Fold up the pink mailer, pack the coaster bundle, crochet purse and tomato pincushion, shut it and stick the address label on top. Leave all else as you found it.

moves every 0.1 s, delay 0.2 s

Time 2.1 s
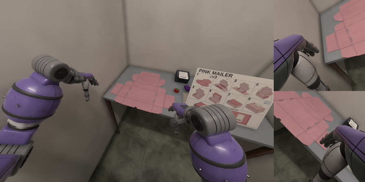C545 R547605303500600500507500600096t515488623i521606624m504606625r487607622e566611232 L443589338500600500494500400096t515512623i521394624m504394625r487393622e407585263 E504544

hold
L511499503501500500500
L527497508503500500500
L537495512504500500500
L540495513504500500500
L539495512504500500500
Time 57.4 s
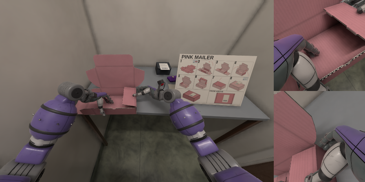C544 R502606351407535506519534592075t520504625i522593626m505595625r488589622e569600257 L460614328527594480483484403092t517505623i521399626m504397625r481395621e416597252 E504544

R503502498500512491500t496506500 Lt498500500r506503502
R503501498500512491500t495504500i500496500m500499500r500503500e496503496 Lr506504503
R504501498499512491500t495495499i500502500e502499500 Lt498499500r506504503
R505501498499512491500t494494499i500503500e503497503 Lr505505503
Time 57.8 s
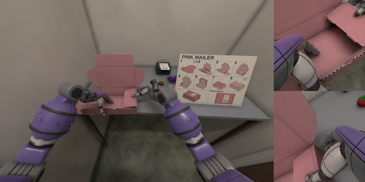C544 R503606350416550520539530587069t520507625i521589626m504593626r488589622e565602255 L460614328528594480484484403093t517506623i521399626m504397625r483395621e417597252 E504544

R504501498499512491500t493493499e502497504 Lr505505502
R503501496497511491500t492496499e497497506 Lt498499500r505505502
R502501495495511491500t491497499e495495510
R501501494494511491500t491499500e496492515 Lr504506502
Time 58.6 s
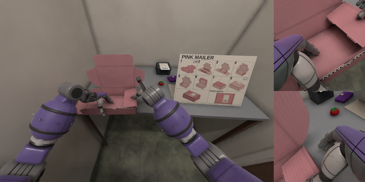C544 R506605346442572538572523566078t516498624i521591626m504592626r488591622e564597263 L460615328528594479484483403093t516506623i521399626m504397625r490395621e417597252 E504544

L506521495
Rt492505500 Lr499508503
Rt493505499 L506521495
Rt493506499 Lm500499501
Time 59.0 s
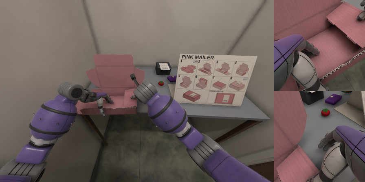C544 R507605344452579537579521558077t515499624i521591626m504592626r488591622e561594267 L461615328529593479483483403092t516505623i521399626m504397625r491395621e417597252 E504544

Lt498499500r498508503
Rt493506500 Lr498509503
R502503501t493507500 Lr497509503
Lm500499501
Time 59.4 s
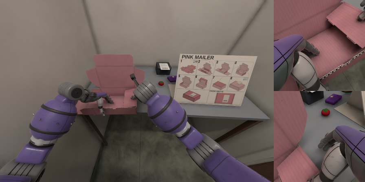C544 R506605344452579537579521558076t515500624i521591626m504592626r488591622e561594267 L461615328529593479483483403092t516505623i521399626m504398625r491395621e417597252 E504544

Rt493507500 Lr497509503
Rt494508500 Lr496509503
Lr496510503
Lr496510503
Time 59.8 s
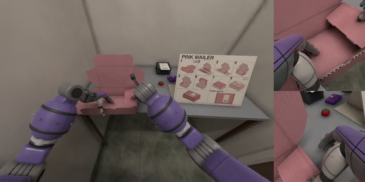C544 R506605344452579537579521558076t514500624i521591626m504592626r488591622e561594267 L461615328529593479482484403092t515505623i521399626m504398625r490396621e417597252 E504544

Rt494508500 Lr496510503
hold
Rt494509500 Lt500500501
Lr496511503
Lm501499500
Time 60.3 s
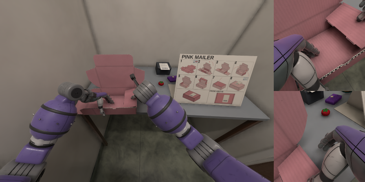C544 R506605344452579537579521558075t514501624i521591626m504592626r488591622e561594267 L461615328529593479482484403092t515505623i521399626m504397626r489396621e417597252 E504544

R500504504500499499500t498508500i500498500m500497500r500498500 Lr496511503
R492505512498496495500t500507501i500496500m500495500r500496500 Lt501497500
R486506519497495491500 Lm500499499r496511503
R489507513497499491500t501506501i500496500m500495500r500496500
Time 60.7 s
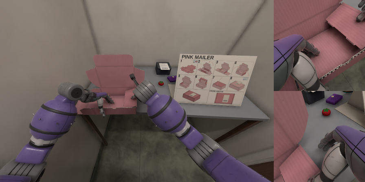C544 R506605345452580536578521559073t513502624i521590626m504590626r488591622e561594268 L461615328529593479482484403095t514508623i521399626m504397626r488396621e417597252 E504544

R495507503498505493500t500504500i500496500m500495500r500496500 L504522495m500501500r496511504
R498507498500508494500i500496500m500495500r500496500 Lr496511504
R499507498501508493500t499503500i500496500m500495500r500495500
R500507500503507494500t498499500i500496500m500495500r500495500
